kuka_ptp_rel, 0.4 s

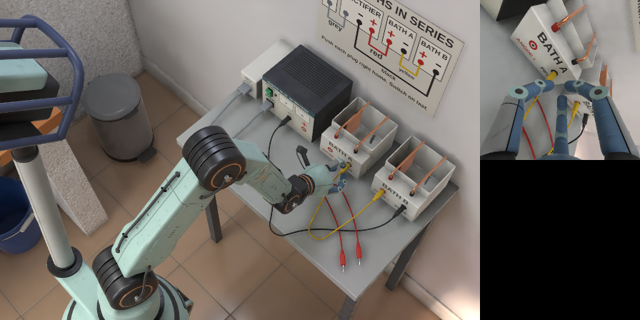R joints 14 30 120 -14 -39 68, 596 -120 930, 86 -7 -51, 18 -89 43, 21, tips 0 -20 147, 15 8 146, -14 12 146. Torso joints 255. Base. Camera -132 -551 2391, 33 39 -86, 71 -70 -4

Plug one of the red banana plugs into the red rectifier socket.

PTP_REL {A1 -4.27, A2 -2.66, A3 2.19, A4 27.32, A5 2.34, A6 -12.39}
GRIP(27.3)
SET_thumb({thumb_x 0.0, thumb_y -0.1, thumb_z -0.1})
SET_middle({middle_x -1.0, middle_y -1.5, middle_z -0.2})
